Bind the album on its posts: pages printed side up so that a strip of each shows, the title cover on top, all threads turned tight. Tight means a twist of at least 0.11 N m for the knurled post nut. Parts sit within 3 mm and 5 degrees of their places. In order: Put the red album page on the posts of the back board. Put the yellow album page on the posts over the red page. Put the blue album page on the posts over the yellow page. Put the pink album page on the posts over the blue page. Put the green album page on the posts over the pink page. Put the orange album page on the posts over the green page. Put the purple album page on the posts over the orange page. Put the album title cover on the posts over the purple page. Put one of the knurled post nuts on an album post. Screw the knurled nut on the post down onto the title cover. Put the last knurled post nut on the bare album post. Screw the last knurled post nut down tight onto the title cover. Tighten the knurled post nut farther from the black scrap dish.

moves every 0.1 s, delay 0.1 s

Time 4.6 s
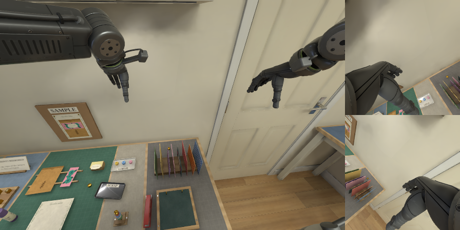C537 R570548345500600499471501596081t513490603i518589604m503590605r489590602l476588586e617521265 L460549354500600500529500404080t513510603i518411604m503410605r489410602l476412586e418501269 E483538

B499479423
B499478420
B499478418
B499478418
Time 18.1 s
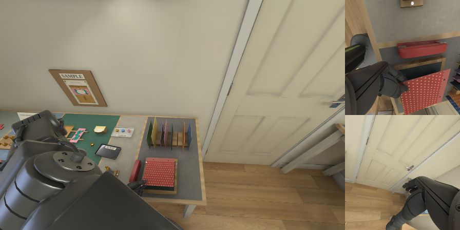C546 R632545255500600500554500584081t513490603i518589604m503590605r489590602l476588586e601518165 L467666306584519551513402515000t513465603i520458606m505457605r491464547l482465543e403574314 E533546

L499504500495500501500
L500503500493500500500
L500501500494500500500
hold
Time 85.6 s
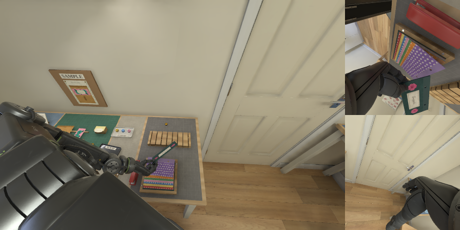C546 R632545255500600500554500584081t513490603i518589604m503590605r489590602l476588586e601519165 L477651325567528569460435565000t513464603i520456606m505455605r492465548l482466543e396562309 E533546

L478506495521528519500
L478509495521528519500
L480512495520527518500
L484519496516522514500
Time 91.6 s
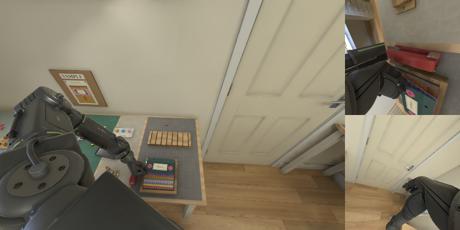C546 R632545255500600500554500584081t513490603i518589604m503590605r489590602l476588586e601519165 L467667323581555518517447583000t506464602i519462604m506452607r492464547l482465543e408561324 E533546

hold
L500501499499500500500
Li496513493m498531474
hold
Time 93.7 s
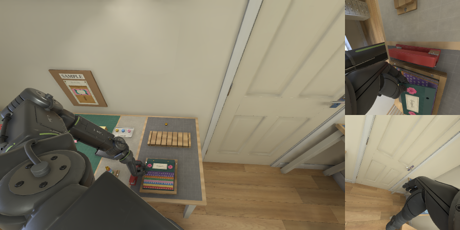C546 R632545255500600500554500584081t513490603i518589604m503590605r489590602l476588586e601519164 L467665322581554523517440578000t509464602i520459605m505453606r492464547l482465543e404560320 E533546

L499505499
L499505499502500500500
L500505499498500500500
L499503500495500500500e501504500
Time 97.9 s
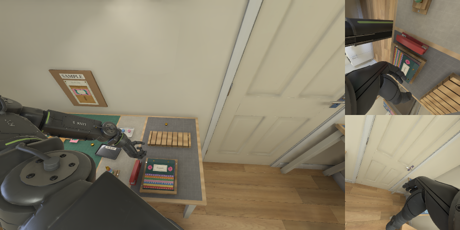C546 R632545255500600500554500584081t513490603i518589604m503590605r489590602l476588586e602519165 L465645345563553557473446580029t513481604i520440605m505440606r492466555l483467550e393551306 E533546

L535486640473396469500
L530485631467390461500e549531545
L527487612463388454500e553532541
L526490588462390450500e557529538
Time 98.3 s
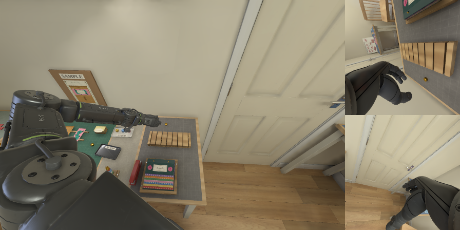C546 R632545255500600500554500584081t513490603i518589604m503590605r489590602l476588586e601519164 L473642388501564577403483516029t513481604i520440605m505440606r492466555l483467550e405560320 E533546

L526497561462396450500e557526532
L527502537464406453500e554522526
L527506517468419460500e550519521
L526507503472435468500e541515515
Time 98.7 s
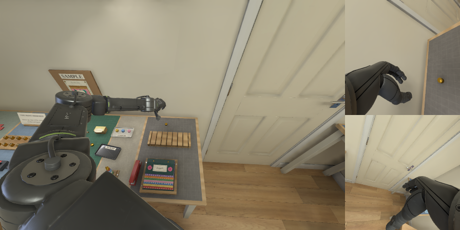C546 R632546255500600500554500584081t513490603i518589604m503590605r489590602l476588586e601519164 L480642407482594529443514419029t513481604i520440605m505440606r492466555l483467550e421568331 E533546

L521506496479452478500e531509510
L515504495486470486500e521506506
hold
L503500498
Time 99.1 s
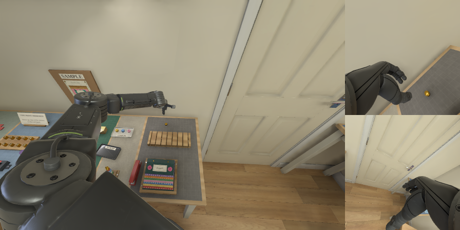C546 R632545255500600500554500584081t513490603i518589604m503590605r489590602l476588586e601519164 L487644406499600501492501400029t513481604i520440605m505440606r492466555l483467550e432572335 E533546

hold
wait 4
L499499498
hold
hold
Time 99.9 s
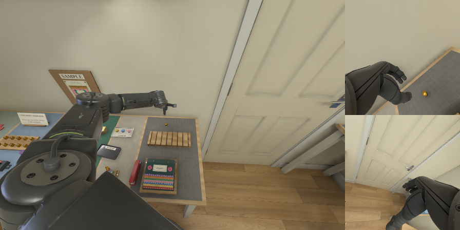C546 R632546255500600500554500584081t513490603i518589604m503590605r489590602l476588586e601519164 L487644406500600500495500400029t513481604i520440605m505440606r492466555l483467550e433572335 E533546

L499499499
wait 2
Rt500505501i500495501m500495500r500495500l500497502
L500504499
Ri500495501m500495500r500495500l500497502 L500521499
Rt500506500i500495500m500495500r500495500l500496502 L500539499
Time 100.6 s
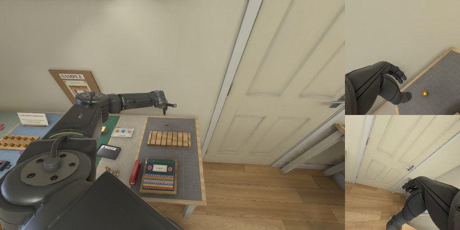C546 R632546255500600500554500584080t513493604i518585605m503586605r490586602l476586587e601519164 L487644405500600500495500400029t513481604i520440605m505440606r492466555l483467550e433572335 E533546

Rt500506500i500495500m500495500r500495500 L499552499
Ri500496500m500495500r500495500l500497502 L499555500
Rt500505500i500496500m500495500r500495500 L499551499
Rt500506500i500496500m500495500r500495500l501497501 L499544499
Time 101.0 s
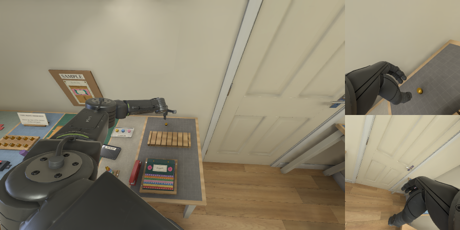C546 R632546255500600500554500584068t513500604i518579605m503580605r490580602l476582589e601519164 L487658406500600499495499400029t513481604i520440605m505440606r492466555l483467550e438579334 E533546

Rt500506500i500496500m500495500r500495500l501495502 L499530498
Rt500506500i500496500m500495500r500495500l500495502
Rt500505500i500496500m500495500r500495500l500495501
Rt500505500i500496500m500495500r500495500l500495500
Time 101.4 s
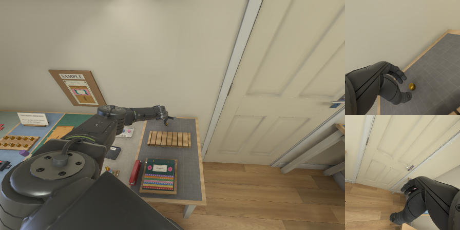C546 R632546255500600500554500584056t513506604i518574605m503574605r490574602l477576591e601519164 L487669405500600500495500400029t513481604i520440605m505440606r492466555l483467550e444585333 E533546

Rt500504500i500496500m500495500r500495500
Rt500504500i500495500m500495500r500495500l500497500
Rt500504500i500495500m500495500r500495500l499495500
Rt500504500i500495500m500495500r500495500
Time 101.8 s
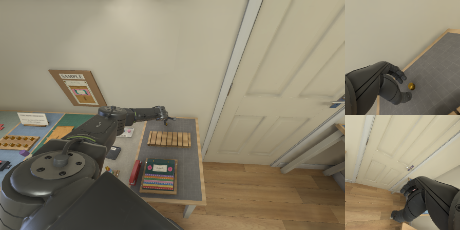C546 R632546255500600500554500584045t513511604i517569605m504568605r490568602l477570592e601519164 L487669405500600500495500400029t513481604i520440605m505440606r492466555l483467550e445585333 E533546

R498499498t500504500i500495500m500495500r500495500l500496500
Rt500504500i500495500m500495500r500495500l500495500
Rt500504500i500495500m500495500r500495500l500495500
Rt500504500i500494500m500495500r500495500l500495500
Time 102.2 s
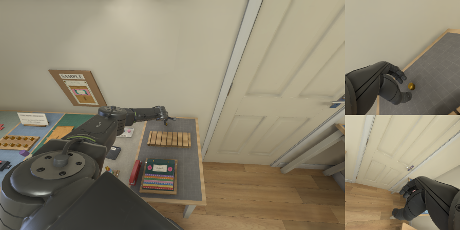C546 R632545255500600500554500584035t513516604i517563605m504562605r490562602l477565592e601519164 L487669405500600500495500400029t513481604i520440605m505440606r492466555l483467550e445585333 E533546

Rt500504500i500494500m500495500r500495500l500495500
Rt500504500i500494500m500495500r500495500l500495500
Rt500504500i500494500m500495500r500495500l500495500
Rt500504500i500494500m500495500r500495500l500495500
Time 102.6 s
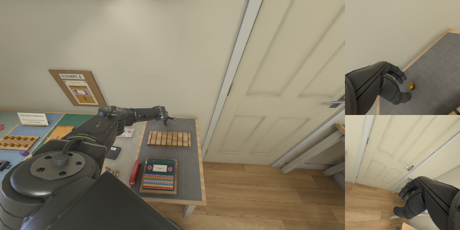C546 R632545254500600500554500584024t513520604i517556606m504556605r490556602l477558592e601519164 L487669405500600500495500400029t513481604i520440605m505440606r492466555l483467550e445585333 E533546

R499501499t500504500i500494500m500495500r500495500l500495500
R501506501501501502500t500504500i500494500m500495500r500495500l500494500
R504518505502503505500t500504500i500494500m500495500r500495500l500494500
R507536510504506510500t500505500i500494500m500495500r500495500l501494500e516521507
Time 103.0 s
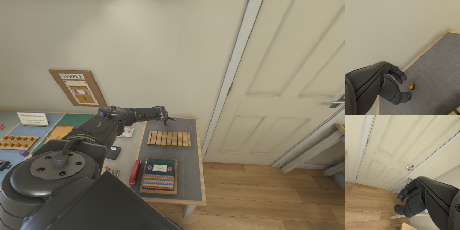C546 R632546255499600500554500584013t513524605i517549606m504550605r490550602l476552592e601519164 L487669405500600500495500400029t513481604i520440605m505440606r492466555l483467550e445585333 E533546

R508557517505509515500t500505500i500494500m500495500r500495500l501494500e523534510
R506578525507512520500t500505500m500495500r500495500e529547516
R497598533507514525500t500505500m500496500e531558520
R482616540507515529500t500505500e532571526
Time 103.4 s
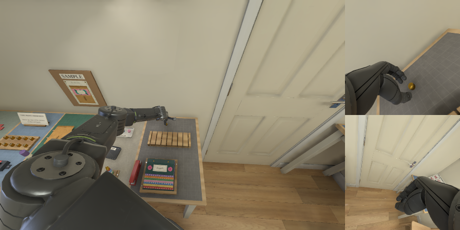C546 R634560260486599505560505580001t513530605i517543606m504544606r490544602l477545592e607527166 L487669405500600500495500400029t513481604i520440605m505440606r492466555l483467550e445585333 E533546

R460631546506514533500t500506500
R433640551505512535500t500506498i500498499m500498499
R404642553504506533500e513598545
R376636551506495525500t500503498i500499499e501602550
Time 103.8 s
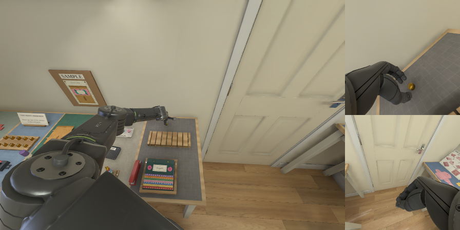C546 R625598273456588515567521571000t513533605i518542605m504542605r490542602l477544592e615550175 L487669405500600500495500400029t513481604i520440605m505440606r492466555l483467550e444585333 E533546

R357618547511480512500t501506498i500499499e489599552
R349593539519466498500e479590551
R352565531528456485500e473578547
R359540523535452477500e469566543
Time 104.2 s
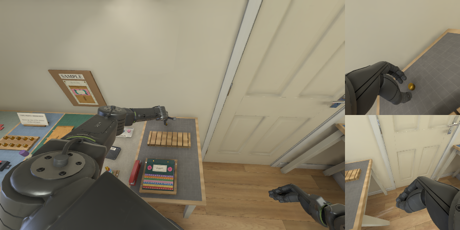C546 R586637288438577515552527581000t512533604i518540605m504541605r490542602l477544592e614580190 L487669405500600500495500400029t513481604i520440605m505440606r492466555l483467550e444585333 E533546

R367520517540451474500e467557539
R374503510543452473500t501505499e466548536
R382491504544456475500e466541532
R391483498544460478500t501505498e467534529
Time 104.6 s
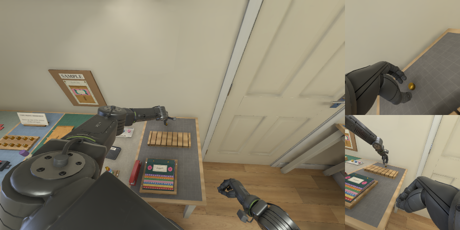C546 R545648295450585517506484599000t512533605i518540605m504541605r490542602l477544592e605599202 L487669405500600500495500400029t513481604i520440605m505440606r492466555l483467550e444585333 E533546

R403478493541465482500e470528525
R417476489537471486500e474522522
R433477488531477489500
R450481489524483493500i501500500
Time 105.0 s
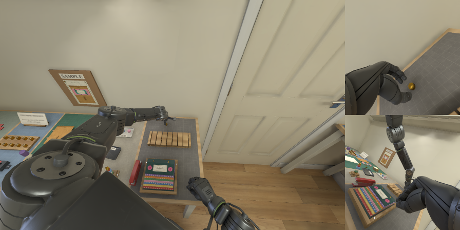C546 R514642294458583536463448577000t512533604i518540605m504541605r490542602l477544592e595609210 L487669405500600500495500400029t513481604i520440605m505440606r492466555l483467550e445585333 E533546

R468486492516489495500
Rt500505499
hold
Ri499500500
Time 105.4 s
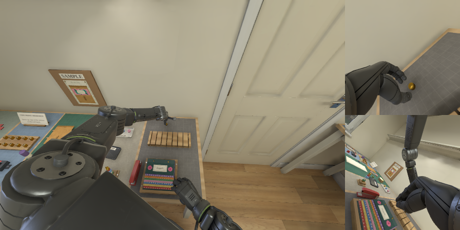C546 R501637292457577547449437558000t512533604i519540605m504541605r490542602l477544592e591613213 L487669405500600500495500400029t513481604i520440605m505440606r492466555l483467550e445585333 E533546

hold
Rt501504499
hold
Rt501504498
hold
R501500498
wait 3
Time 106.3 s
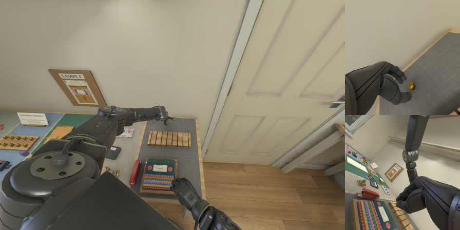C546 R501637292457577547448436557000t512534604i518541605m504541605r490542602l477544592e591613213 L487669405500600500495500400029t513481604i520440605m505440606r492466555l483467550e445585333 E533546

R491515509 L501508503
R482530519 L502516507
R476543527501500501500 L502521507
R475547528 L501519504
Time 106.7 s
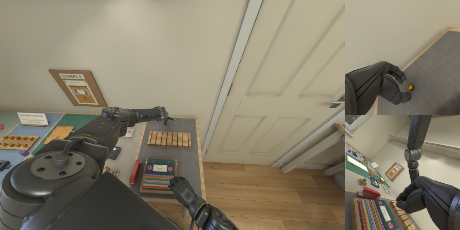C546 R498642295457577547449436557000t512534604i518541605m504541605r490542602l477544592e588615215 L488672407500600500495500400029t513481604i520440605m505440606r492466555l483467550e447587333 E533546

R477548525 L500514501
R480546520500500500500 L500509499t500497500i500503500m500504500
R484543515 Lt500495500i500505500m500506500
R487538512 Li500506500
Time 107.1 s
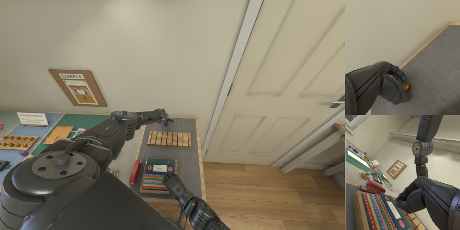C546 R490657303456576548449435556000t512534604i518541605m504541605r490542602l477544592e575621218 L488677408500600500495500400026t513480604i520441605m505441606r492466555l483467550e454590331 E533546

R490532510 L501496498t500495500i500506500m500506500
R492527508 L501491497t500496500i500506500m500506500
R495521505 L501481494t500496500i500506500m500506500e480487506
R497517501 L501473488t499500500i500506500m500506500e468481507
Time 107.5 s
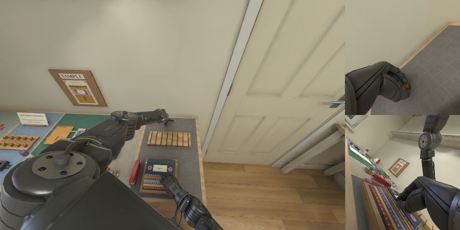C546 R487667307456576548449435557000t512534604i518541605m504541605r490542602l477544592e565623220 L488676407500600500495500400015t513476605i520448606m505449606r492466555l483467550e454590331 E533546

R499512500 L502465475t500496499i500502499m500502499e456476506
R500509499 L502462460500501500500t501491497i499503498m500503497r500500499l500500499
L503464444500502500500t502485496i499503498m499504497r500500497l500500498
Rt501505499i500497499 L504469432500503500500i499505498
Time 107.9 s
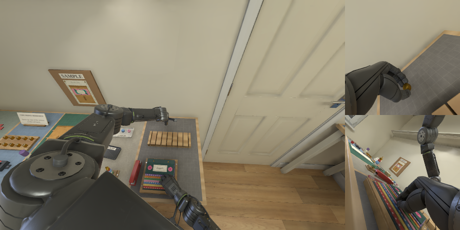C546 R487671307456576548449435557000t512535603i518542605m504541605r490542602l477544592e561624221 L489667400500600500495500400013t513475604i520449605m506450605r492466555l482467550e442584333 E533546

Rt501508498i500495498m500497499 L505479423m500506498l500500498
Rt501509497i499494497 L506488418500503500500t501489497i499507498r500500498l500500498
Ri499494497 L507494415r499500498e475498489
Rt501507497i499493497m500496498r500498500l500499500 L507498415499503500500r499500498l501500498
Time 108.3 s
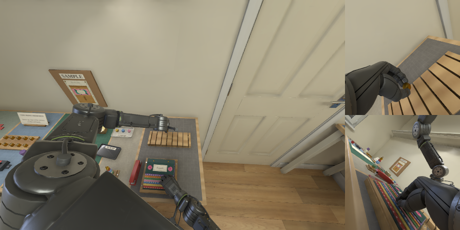C546 R487671308456576548449435557000t512537603i518541605m503541605r490542602l477544592e561624221 L490660378500600501492501400012t513474604i521449605m506450606r492466552l482467547e428580330 E533546

Rt501500499i500496498m500498499r500496500l500496500 L506501418499503500500
L506503423499503500500i498506498m499506497r500500498l500499498
Rt501503498i500496498m501497499 L506505430
Ri500500499m501499499r500501499l500503500 L505507436499502499500
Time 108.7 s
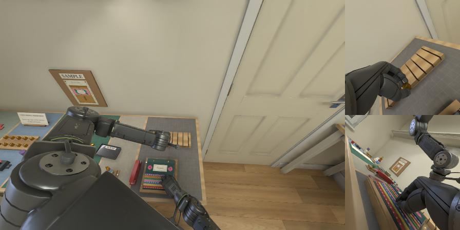C546 R487671308456576548449435556000t511535603i519540605m503541605r490540603l477540592e561624221 L493660353500600501489501401012t513474604i520449605m505450605r492466549l482466545e423581327 E533546

Ri500501500r500502499 L504508445499502500500r500499498l500499498
Rt500502499i500502500 L504508454
Rt500503499i500497498m500497499r500499500l500497500 L503506469e504509497
Rr501500500
